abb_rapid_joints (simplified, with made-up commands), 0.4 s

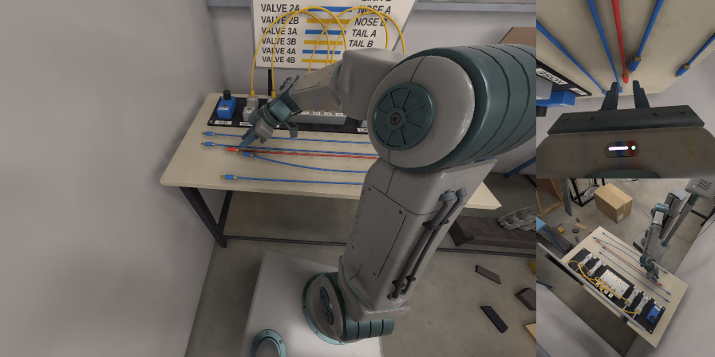R joints -19 14 10 107 48 55 82, 431 356 51, -11 66 -74, -99 -17 0, 25. Torso joints 250. Base. Camera -4 168 454, 59 14 -79, 24 -97 0
MoveAbsJ [-19.5,13.8,9.7,106.6,47.5,54.9,82.2], v10, fine, tool0;
g_MoveTo 25.1;
Set_torso [250.3];
Set_base [0.0,0.0,0.0];

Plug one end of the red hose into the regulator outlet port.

MoveAbsJ [-22.5,16.4,11.1,105.4,47.7,50.9,84.3], v100, fine, tool0;
g_MoveTo 16.5;
